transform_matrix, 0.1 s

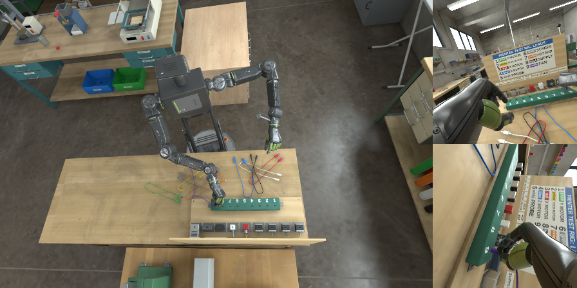R 686 3 78, 59 -55 -59, 69 72 2, 0, tips 15 39 124, 23 50 125, 6 54 125, -10 41 60, -21 40 54. L 500 385 228, 43 -45 -78, -88 0 -48, 13, tips 15 -27 125, 16 -67 126, 7 -43 74, -10 -40 66, -22 -39 59. Base. Camera 1019 145 1492, -46 -3 -89, 23 96 -15
right matrix: -0.414 0.695 0.588 0.686 0.421 0.719 -0.553 0.003 -0.807 0.018 -0.590 0.078; gripper: 0.000; thumb: 0.015 0.039 0.124; index: 0.023 0.050 0.125; middle: 0.006 0.054 0.125; ring: -0.010 0.041 0.060; little: -0.021 0.040 0.054
left matrix: -0.219 -0.878 0.426 0.500 -0.892 0.002 -0.453 0.385 0.397 -0.479 -0.783 0.228; gripper: 0.013; thumb: 0.015 -0.027 0.125; index: 0.016 -0.067 0.126; middle: 0.007 -0.043 0.074; ring: -0.010 -0.040 0.066; little: -0.022 -0.039 0.059
base: 0.000 0.000 0.000

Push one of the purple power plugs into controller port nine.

right matrix: -0.414 0.696 0.587 0.686 0.421 0.718 -0.554 0.001 -0.807 0.018 -0.590 0.070; thumb: 0.016 0.044 0.122; index: 0.023 0.048 0.124; middle: 0.006 0.050 0.123; ring: -0.010 0.041 0.061; little: -0.021 0.040 0.055
left thumb: 0.016 -0.027 0.125; index: 0.015 -0.066 0.126; middle: 0.006 -0.043 0.074; little: -0.021 -0.039 0.059
